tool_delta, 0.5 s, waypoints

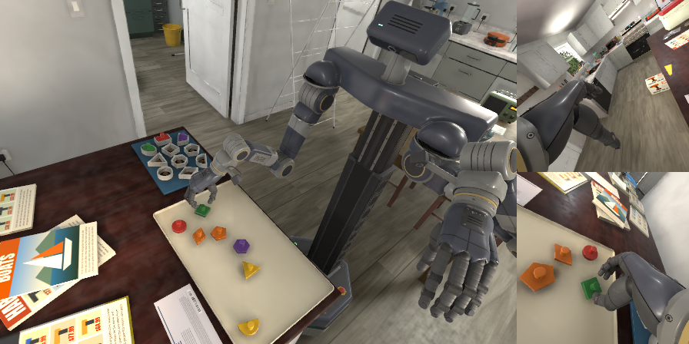R -104 767 669, 0 100 0, -94 0 -35, 36, tips 15 21 124, 23 72 125, 6 72 125, -10 40 66, -22 39 59. L 319 412 226, -22 91 -36, 47 42 78, 96, tips 15 12 123, 21 -106 124, 4 -106 125, -13 -107 122, -28 -104 102. Base. Camera 821, 8 67 74, 99 -12 0

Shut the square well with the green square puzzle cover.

R500500518500500500491t500505500i500495500m500493500r500501500l501500499 L500500500 B500499500
